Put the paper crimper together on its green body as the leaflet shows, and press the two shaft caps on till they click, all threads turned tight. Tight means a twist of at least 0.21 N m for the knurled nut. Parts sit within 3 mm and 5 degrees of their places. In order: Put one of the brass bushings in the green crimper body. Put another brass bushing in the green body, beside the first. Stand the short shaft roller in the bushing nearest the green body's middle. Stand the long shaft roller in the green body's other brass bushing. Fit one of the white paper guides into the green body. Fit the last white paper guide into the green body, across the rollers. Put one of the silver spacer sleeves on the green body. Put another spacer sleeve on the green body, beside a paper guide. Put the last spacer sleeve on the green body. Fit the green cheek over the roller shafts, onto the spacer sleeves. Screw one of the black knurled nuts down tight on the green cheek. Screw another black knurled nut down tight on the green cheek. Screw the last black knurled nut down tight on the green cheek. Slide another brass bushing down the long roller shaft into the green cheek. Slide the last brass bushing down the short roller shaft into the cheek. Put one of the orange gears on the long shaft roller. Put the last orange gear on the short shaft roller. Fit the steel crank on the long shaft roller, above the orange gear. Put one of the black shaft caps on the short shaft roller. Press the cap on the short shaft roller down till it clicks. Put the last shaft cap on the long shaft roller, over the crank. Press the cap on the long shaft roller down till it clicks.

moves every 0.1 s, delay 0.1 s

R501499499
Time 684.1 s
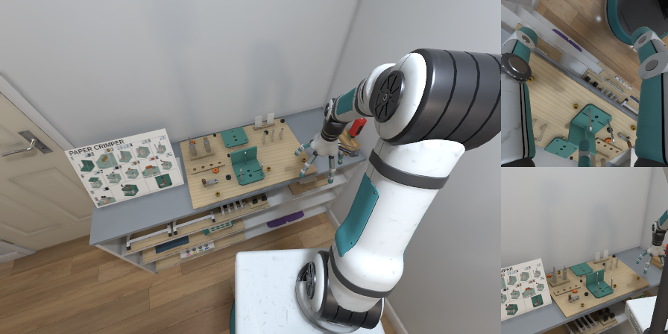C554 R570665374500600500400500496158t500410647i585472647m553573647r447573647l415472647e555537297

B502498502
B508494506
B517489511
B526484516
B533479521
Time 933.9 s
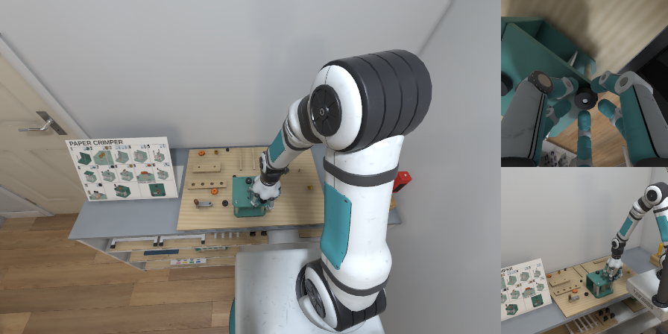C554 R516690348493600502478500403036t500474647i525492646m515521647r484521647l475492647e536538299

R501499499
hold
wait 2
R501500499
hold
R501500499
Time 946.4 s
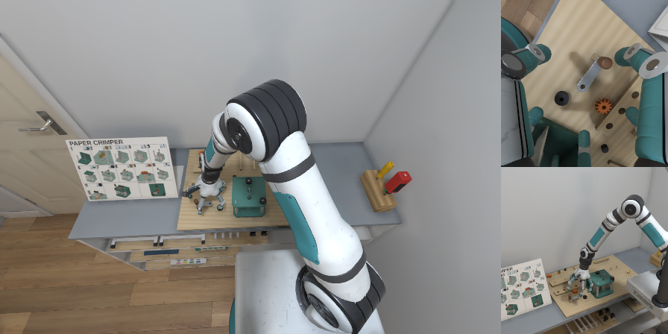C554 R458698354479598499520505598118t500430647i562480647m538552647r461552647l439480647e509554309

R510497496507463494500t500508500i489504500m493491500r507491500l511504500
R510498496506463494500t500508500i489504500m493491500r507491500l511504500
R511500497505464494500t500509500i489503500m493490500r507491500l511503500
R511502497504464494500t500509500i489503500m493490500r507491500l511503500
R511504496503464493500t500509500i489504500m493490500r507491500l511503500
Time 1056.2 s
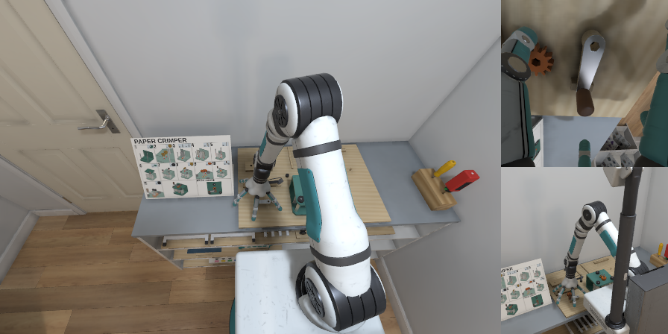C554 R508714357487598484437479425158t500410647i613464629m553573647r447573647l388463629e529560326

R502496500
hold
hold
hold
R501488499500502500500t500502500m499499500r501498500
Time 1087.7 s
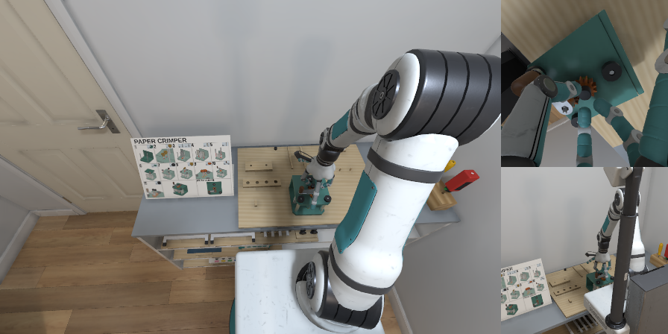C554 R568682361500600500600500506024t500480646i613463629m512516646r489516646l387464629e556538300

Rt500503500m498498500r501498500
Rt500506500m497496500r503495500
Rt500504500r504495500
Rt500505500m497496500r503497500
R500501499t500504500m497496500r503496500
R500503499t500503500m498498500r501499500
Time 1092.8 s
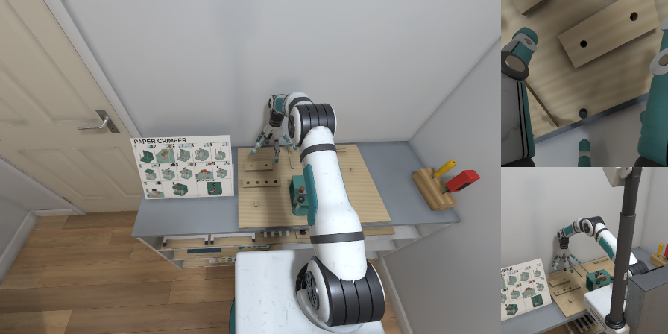C554 R531703427496599488479511597158t500410647i613463629m553573647r447573647l387463629e541591345

R501506500
hold
hold
hold
hold
hold
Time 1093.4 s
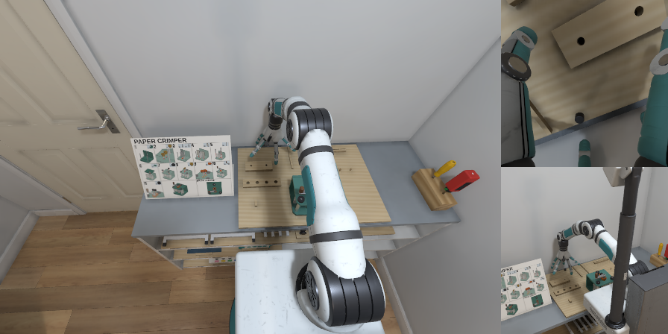C554 R530707427496599489478510597158t500410647i613463629m553573647r447573647l387463629e541593346

R502498499
hold
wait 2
R501507498
R500515498
R500518499
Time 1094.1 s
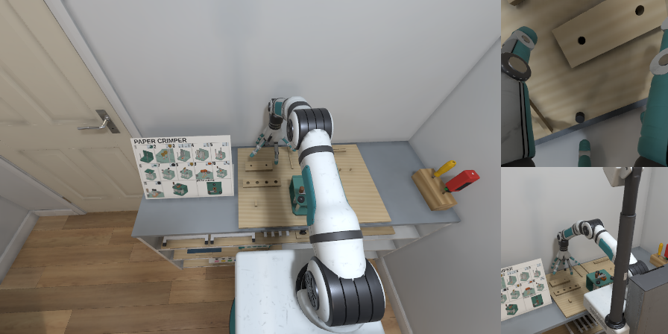C554 R531708427496599489478510597158t500410647i613463629m553573647r447573647l387463629e541594346

R501516499
R501511498
R501505497
R501500495
R501499492
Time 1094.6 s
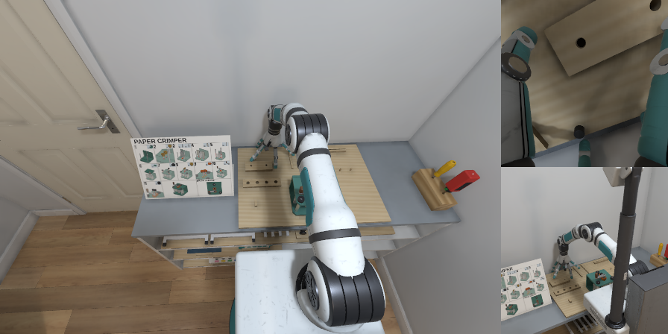C554 R530715427496599489478510597158t500410647i613463629m553573647r447573647l387463629e541599347

R501499491
R501499490
R502498490
R502498491
R501497496
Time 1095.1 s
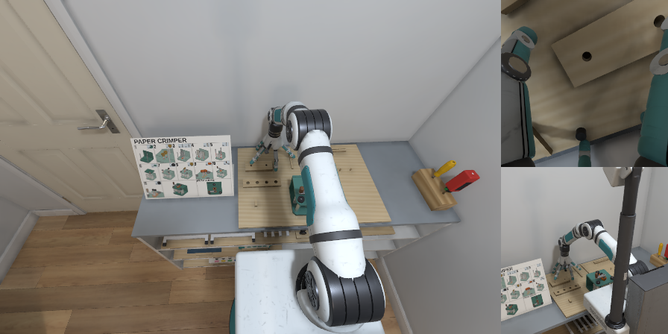C554 R531715423496599489478510597158t500410647i613463629m553573647r447573647l387463629e541594346

R500497501
hold
hold
hold
R501496499t500502500m499498500r501498500
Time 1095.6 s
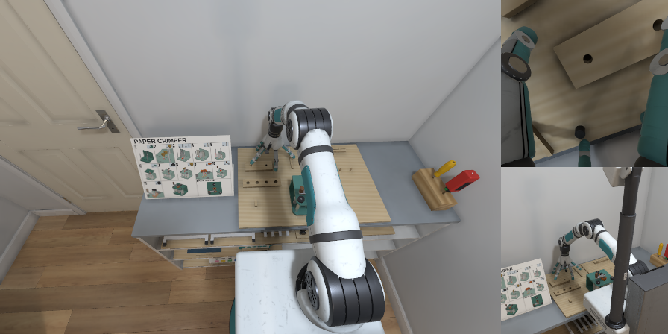C554 R530715422496599489478510597158t500410647i613463629m553573647r447573647l387463629e541593346

R501494499t500506500m497495500r503495500
R501493499t500509500m495493500r505493500
R501493499t500510500m495492499r505492499
R502491499t500510500m494492499r506492499
R502489500t500507500m494492500r506492500
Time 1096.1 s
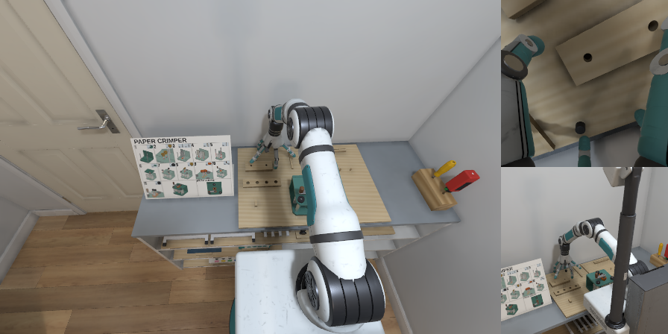C554 R531712422496599489478510597142t500421647i613463629m546564647r453564647l387463629e541592345

R503488503501501500500t500505500m494492500r506492500
R505489506501503499500t500505500m494491500r506491500
R507491509502504499500t500506500m494491500r507491500
R508492511503504499500t500507500m494491500r507491500
R509492513503504499500t500508500m493491500r507491500
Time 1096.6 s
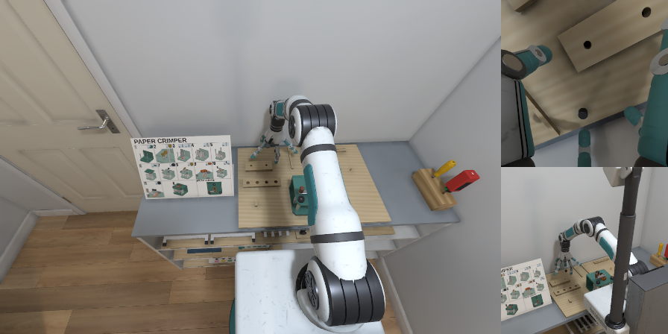C554 R533707426497600492483507598111t500432647i613463629m536550647r464550647l387463629e542590345

R509492514503504498500t500508500m493491500r507491500
R509494513503505498500t500508500m493491500r507491500
R509495512503505499500t500508500m493491500r507490500
R509496511503504499500t500508500m493490500r507490500
R508498510503504499500t500509500m493490500r507490500
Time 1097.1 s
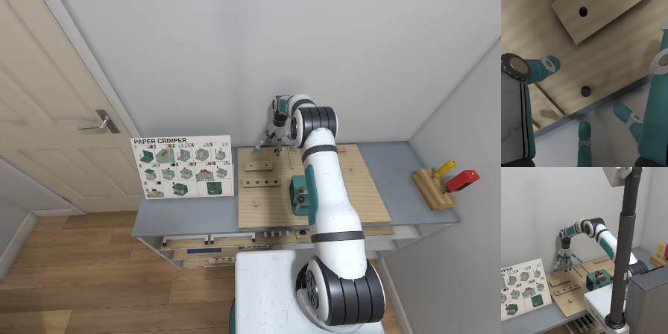C554 R538704434499600497491503600080t500445647i613463629m526536647r474536647l387463629e544592346

R506501509502503499500t500510500m493490500r507490500
R505504506502502499500t500511500m493490500r507490500
R503505503t500511500m493490500r507490500
R502505500t500511500m496495500r503495500
R501505499t500511500m496495500r503495500
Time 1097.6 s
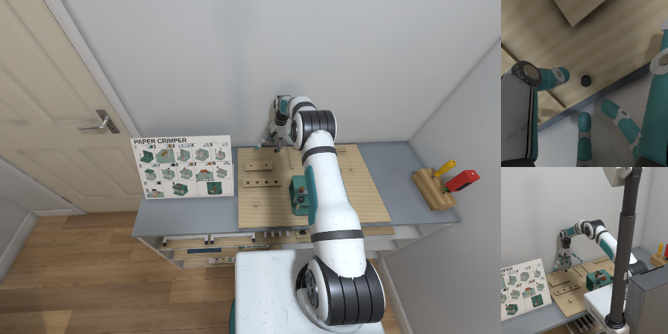C554 R539706437500600500495500600049t500460647i613463629m517523647r483523647l387463629e544595347

R501504499t500511500
Rt500508500
Rt500506499m499499499
Rm499498499r502498499
Rt500503500m500500499r500500499
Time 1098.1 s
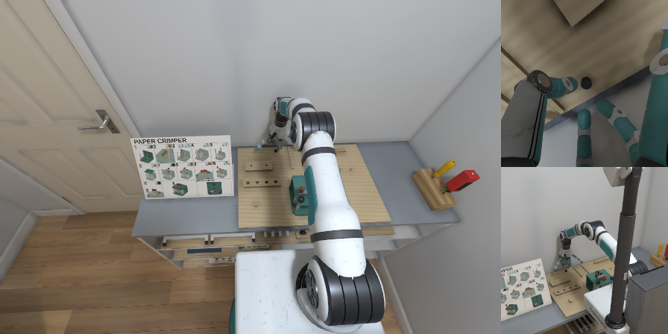C554 R540708437500600500495500600033t500474646i613463629m514519647r486519647l387463629e544597347

R500500499
R500509500r500501500
R500520502
R501526501
R501524500
R501513499
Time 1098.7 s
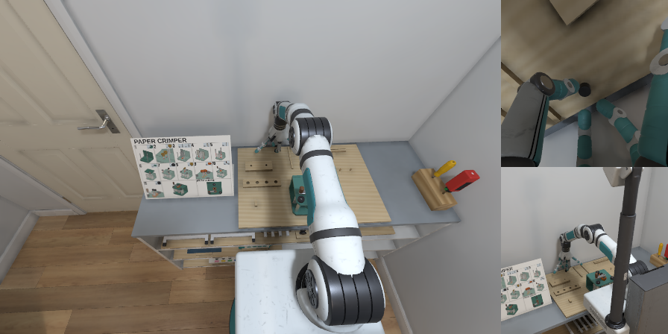C554 R539715438500600500495500600032t500476647i613463629m514520646r486520646l387463629e544603348

hold
hold
hold
Rt500502500m500499501r500499501
Rt500506500m498497501r502496501
Rt500509500m496494500r505493500
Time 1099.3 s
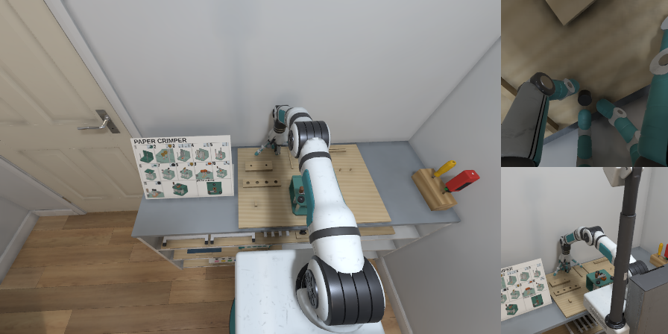C554 R539719438500600500495500600032t500476647i613463629m514520646r486520647l387463629e544606349

Rt500506500m494492500r504495500
Rt500506499m496495499r504495499
Rt500504500m496495500r504495500
Rt500504498m498497498r502497498l501500501
Rt500510494i497501503m495492494r505493494l504501504
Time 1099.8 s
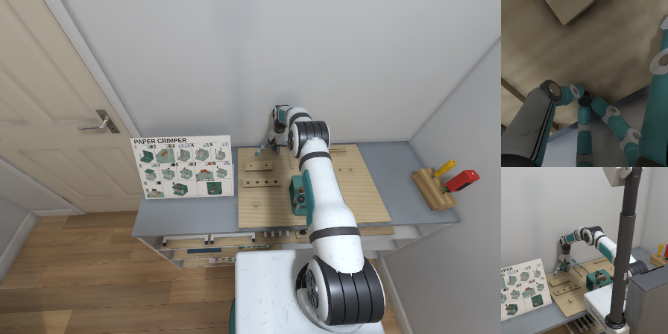C554 R539719438500600500495500600016t500485647i613463629m509513647r491513647l387463629e544606349

Rt500513492i493502506m493490493r506491493l506502505
Ri492503507l506502505
Ri493502505l506502505
Rt500512493i494502505m494491494l506502505
Ri494502504l506502505
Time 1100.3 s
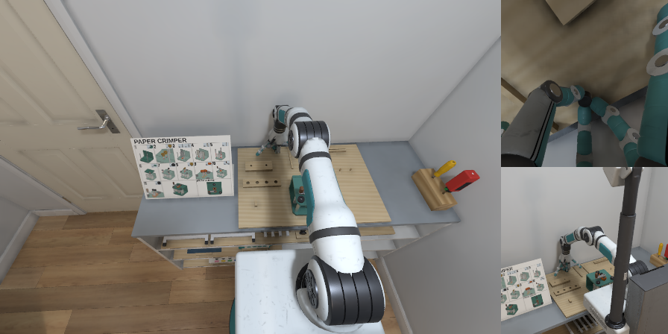C554 R539719438500600500495500600013t500486646i605466636m509512646r491512646l394465635e544606349

R501498498i494502504l506502504
R501488497
R502477494i495502503r506492495l503501502
R507470482500501500500i495502503l504502503
R511470470
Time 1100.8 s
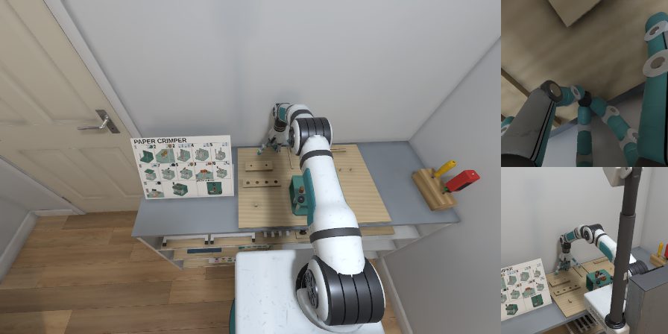C554 R540714437500600500495500600013t500486646i597468641m509512646r491512646l402468641e544601348

R515468460t500513492i496501502m493490493r507491494l502501501
R517467452t500515490m492489492r508490493l500500499
R519467447t500513492i497501501m493490493r506491494l500500499
R520469445t500514491i497501501m492489492r507489493l502500501
R520471444t500516490m491487491r508488492l505501503
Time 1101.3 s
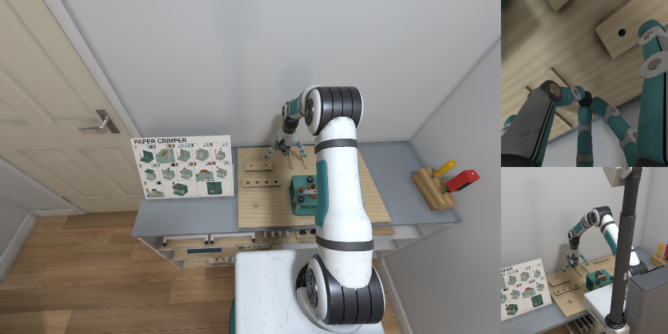C554 R547697415500600501496499600013t500487646i592470644m509512646r492512646l405469642e548570336

R520472444t500517489m490486490r509487491
R520473444l503501501
R520474443
R521475442
R521476442499501500500l501501500
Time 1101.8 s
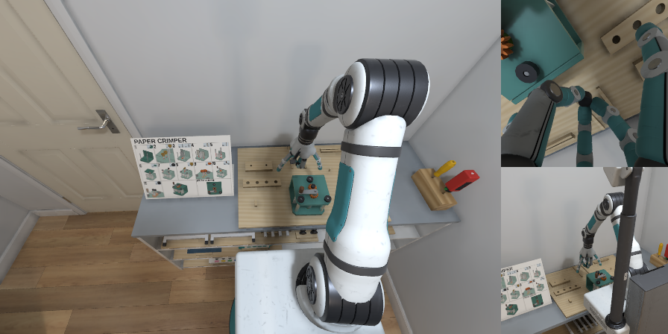C554 R558682382500600501496499600012t500487646i589471645m509512646r492512646l410471645e553543309

R521479443
R520484444
R517494454
R511507471
R505511487t500514491i499500500m492488492r507490493
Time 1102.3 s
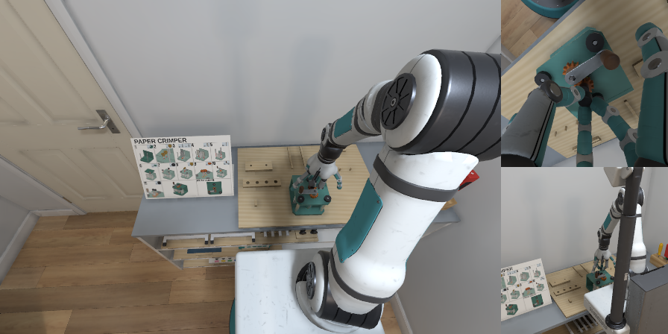C554 R567674357500600501497499600012t500487646i589471645m509512646r492512646l411471645e554534291

R502507496t500513492m493490493r506491494
Rt500511494r506492495
hold
Rt500512493
hold
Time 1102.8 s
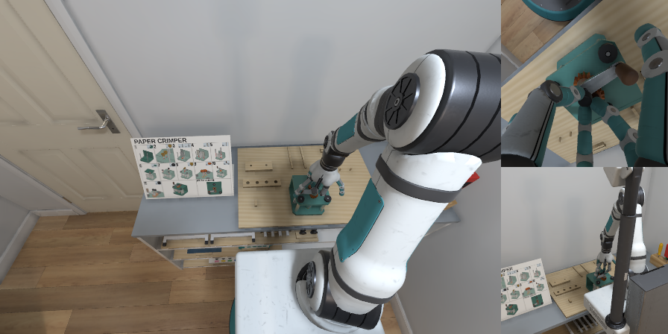C554 R568677353500600500497500600013t500486646i588471645m509512646r492512646l411471645e555534292

R501501499
R502502499
R502503499
R501503499
R500504499i501500500m493491494
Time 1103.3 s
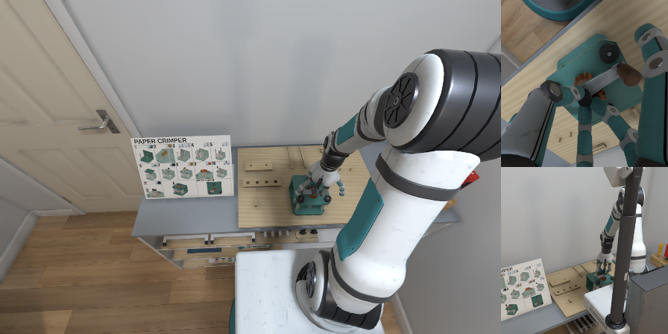C554 R569678353500600500496500600013t500486646i588471645m509512646r492512646l411471645e555535293

R500504499
R500504499
R501502499
hold
hold
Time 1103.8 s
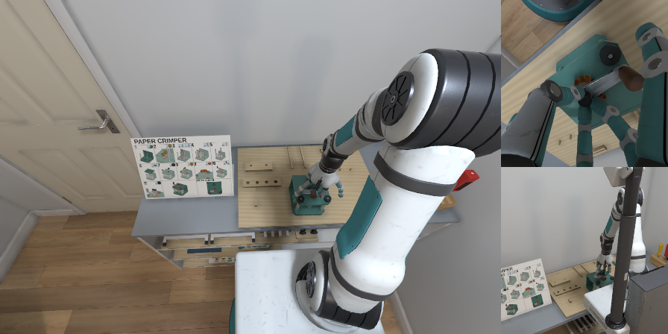C554 R569680353500600500497500600013t500486646i589471645m509512646r492512646l411471645e556536294

hold
Rt500506496m497495497r503496497
R500500499t500499500m500499500r500499500
Rm500501500r500501500
Rm500501500r499501500
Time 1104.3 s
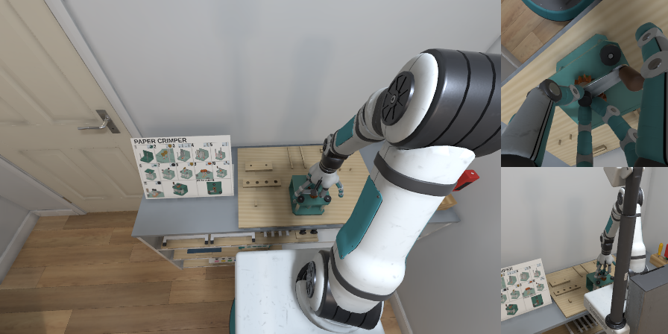C554 R569680353500600500497500600015t500485646i589471645m510513647r491512646l411471645e555536294

Rt500500499
Rt500499500i502500499m501501500r499501500l498499499
Rt500496500m502502500r498503500
Rm502503499
Ri506498497m501501500r499501500l494498497
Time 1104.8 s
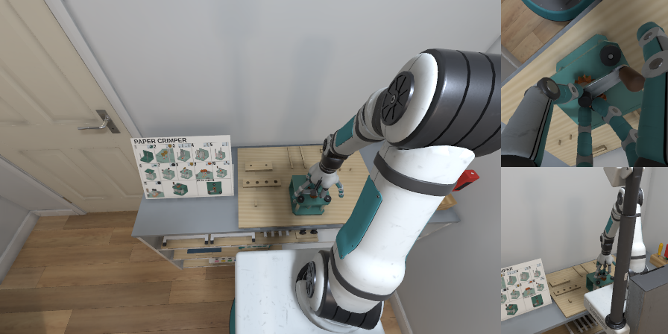C554 R569681353500600500497500600020t500482646i591471644m511515646r490515646l410471644e555536294

Ri512496493m500501500l486496492
Ri513495492r499500500l484495490
R501498499i512496491l486495490
R501496499i510496492l491497493
R501494499i508497494l494498495
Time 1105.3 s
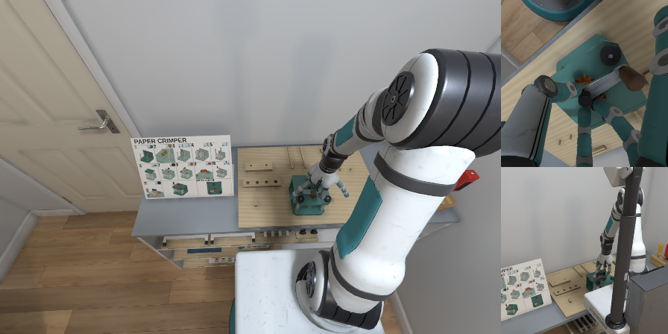C554 R569680353500600500497500600023t500481646i607465634m511516646r488516646l391465633e555535294

R500492499
R500491499i503499498l498499498
R500493499
hold
Ri501500499
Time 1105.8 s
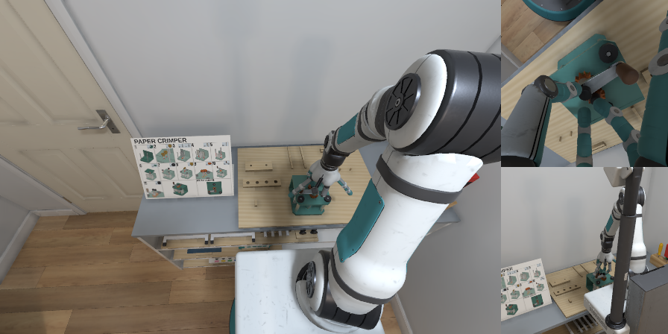C554 R569677353500600500497500600023t500481646i612463630m511516646r488516646l388464630e555534291

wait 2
R501499499
Rt500501500m500499500r501500500
Rt500504500m498496500r503497500
Rr505494500
Rt500504500m497496500r502496500
Rt500504500m497496500r503496500
Rt500504500m497496500r502497500
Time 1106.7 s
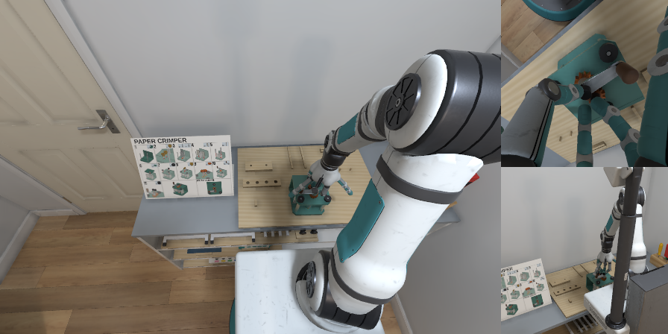C554 R569677353500600500497500600014t500485646i611464631m510513647r492512646l388463629e555534291

Rt500501500m499499500r500499500
Rt500505497i500500499m497496497r503496497l502501501
Rt500501500i501499498m499499500r501499500l499500500
Rt500502499i501499498m498497499r502498499l499500500
Rt500508495i501500499m494493495r506493495l502501502
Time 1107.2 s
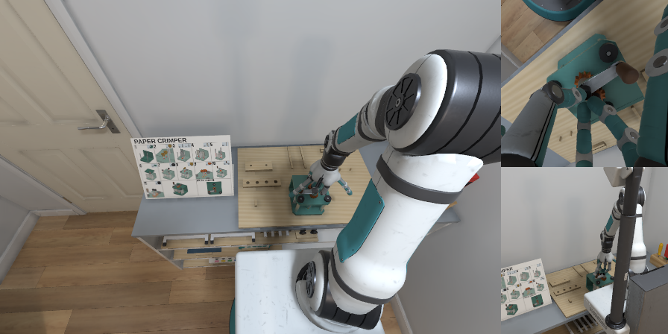C554 R569677353500600500497500600006t500490645i609464633m507509646r493509646l388464630e555534291

Rt500515490i498501502m490488490r510488490l506502505
Rt500513491i496502503m490489491r510489491l508503507
Rt500509495i494502505m492492494r508492494l507502506
Rt500502499i493502505m495497497r504497497l508502505
R501502499t500495503i494502504m499502501r501502501l506502504
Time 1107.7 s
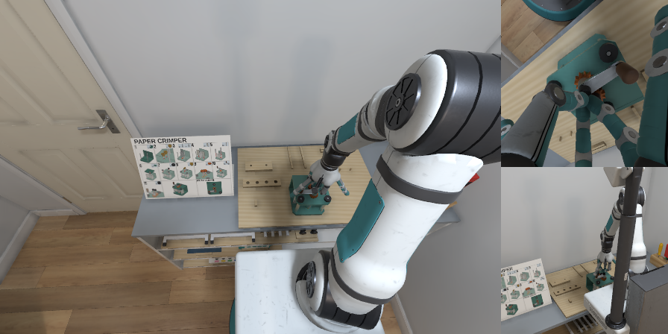C554 R569677353500600500497500600000t500495642i604466637m506505644r494505644l398467638e555534291

R501504499i498501502m499502501r501503501l501500500
R500504500i504499497m499502500l499500499
R500504500t500497502i517495487m500503501r500503501l484495488
R501505499t500501499i515495488m498500499r502500499l486495489
R501506498t500503498i510497492m497499499r504497498l493497494
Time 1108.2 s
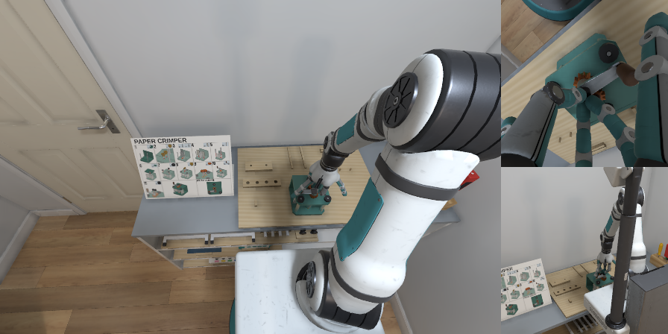C554 R569678354500600500497500600004t500490645i601468639m506506645r493508646l399467639e555535293

Rt500504498i502499498m496498499r504496497
R501499499500500500500t500504498i498500501r504496497l501501501
Rt500506497i497501502m496498499r505496497l499500499
Rt500503499i496501503m497499499r504497498l499500499
Rt500503498i494502504m497499498r505497497
